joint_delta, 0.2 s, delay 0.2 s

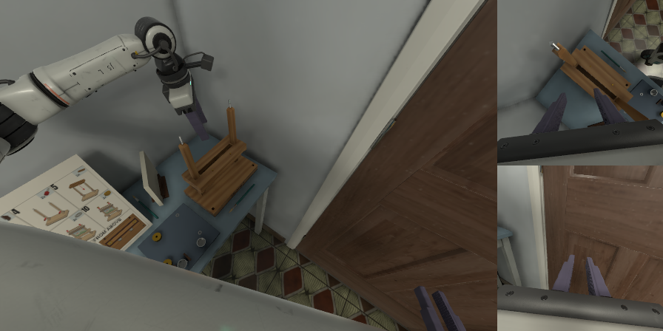R joints -60 -2 29 120 -53 27 -111, 266 -377 832, 96 -1 -29, -1 -100 0, 26. L joints 73 49 -67 89 -100 89 -27, 545 267 956, 14 -13 -98, -89 -44 -7, 63. Torso joints 392. Base. Head 14 53. Camera 142 18 1354, 59 15 -80, 25 -97 0

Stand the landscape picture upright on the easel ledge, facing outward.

L512546503486534531274477
